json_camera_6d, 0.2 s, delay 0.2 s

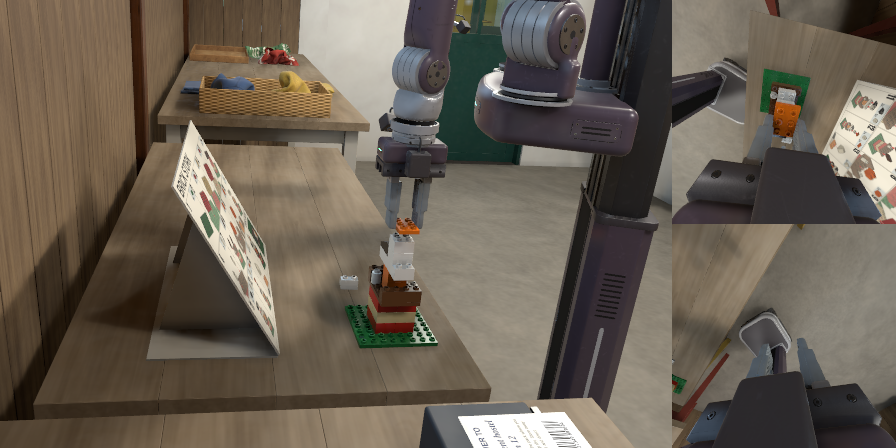R 234 -376 1627, -7 93 35, 54 -26 80, 37. L 105 -8 976, -7 94 35, -98 0 -18, 31. Base. Camera 525, 7 -93 -35
{"right": {"position": [0.234, -0.376, 1.627], "rotation": [-0.837, -0.251, 0.486, 0.542, -0.260, 0.799], "gripper": 0.037}, "left": {"position": [0.105, -0.008, 0.976], "rotation": [0.167, 0.354, -0.920, -0.984, -0.005, -0.180], "gripper": 0.031}, "base": [0.000, 0.000, 0.000]}

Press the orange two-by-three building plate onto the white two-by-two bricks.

{"right": {"position": [0.234, -0.376, 1.627], "rotation": [-0.837, -0.251, 0.486, 0.542, -0.259, 0.799], "gripper": 0.037}, "left": {"position": [0.103, 0.005, 0.982], "rotation": [0.167, 0.353, -0.920, -0.984, -0.005, -0.180], "gripper": 0.000}, "base": [0.000, 0.000, 0.000]}
